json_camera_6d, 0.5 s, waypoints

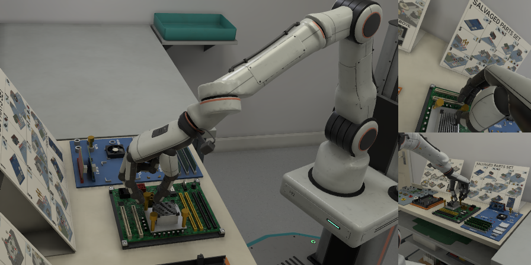R -118 146 1162, -11 86 50, -99 -12 -1, 21, tips 21 45 176, 33 83 177, 9 90 179, -14 57 93, -31 55 84. Base. Camera 791, 11 -86 -49
{"arm": {"position": [-0.118, 0.146, 1.162], "rotation": [-0.053, 0.493, -0.868, -0.993, -0.119, -0.007], "gripper": 0.021, "thumb": [0.021, 0.045, 0.176], "index": [0.033, 0.083, 0.177], "middle": [0.009, 0.090, 0.179], "ring": [-0.014, 0.057, 0.093], "little": [-0.031, 0.055, 0.084]}, "base": [0.000, 0.000, 0.000]}

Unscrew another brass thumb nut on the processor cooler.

{"arm": {"position": [-0.134, 0.136, 1.176], "rotation": [-0.050, 0.492, -0.869, -0.993, -0.118, -0.009], "gripper": 0.022, "thumb": [0.022, 0.045, 0.177], "index": [0.033, 0.087, 0.178], "middle": [0.009, 0.088, 0.177], "ring": [-0.014, 0.058, 0.093], "little": [-0.030, 0.055, 0.085]}, "base": [0.000, 0.000, 0.001]}
